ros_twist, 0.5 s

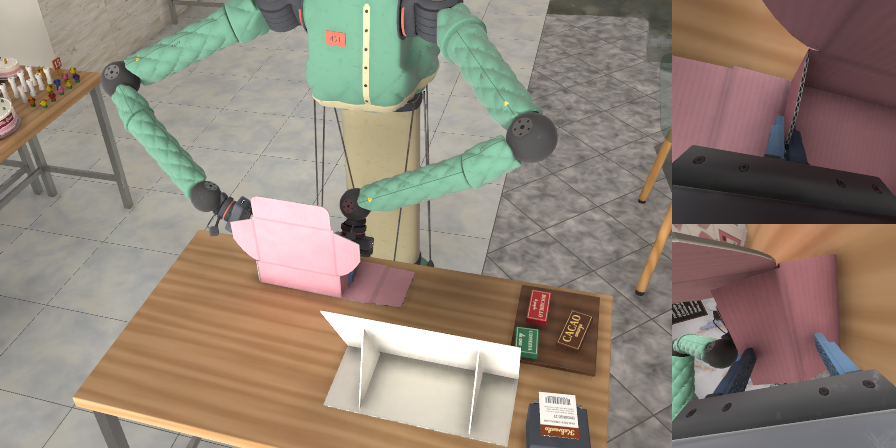R 592 -125 100, 3 89 -46, -1 -46 -89, 82. L 626 116 18, 44 -1 -90, -2 -100 0, 2. Base. Camera 2028 635 1346, -74 -29 -61, -32 95 -6

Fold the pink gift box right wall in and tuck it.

right_twist: {linear: {x: 0.001, y: 0.029, z: -0.021}, angular: {x: -0.85, y: 0.04, z: 0.00}}
right_gripper: {position: 0.063}
left_twist: {linear: {x: 0.000, y: 0.000, z: 0.000}, angular: {x: 0.00, y: 0.00, z: 0.00}}
left_gripper: {position: 0.000}
cmd_vel: {linear: {x: 0.000, y: 0.000}, angular: {z: 0.000}}
